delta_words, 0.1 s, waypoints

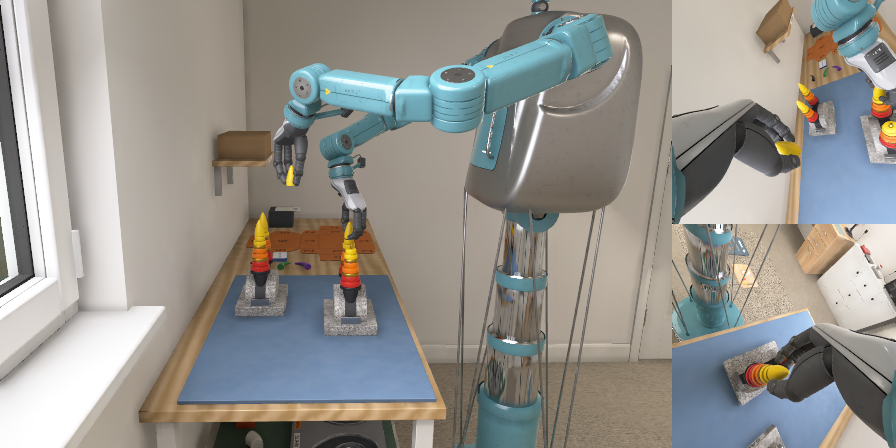R 38 333 1330, -13 96 24, 45 28 -85, 27, tips 15 26 124, 24 68 126, 6 67 125. L -95 168 1140, 1 100 -1, 60 -1 -80, 17, tips 14 -27 125, 24 -59 125, 6 -59 126. Base. Camera 573, 0 23 97, 100 -1 0

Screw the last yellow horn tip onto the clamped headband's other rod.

R right 1 ccw 17 open 1t500500500i500500500m500501500 L right 0 close 15t502490498i499507498m501503499 B500500500
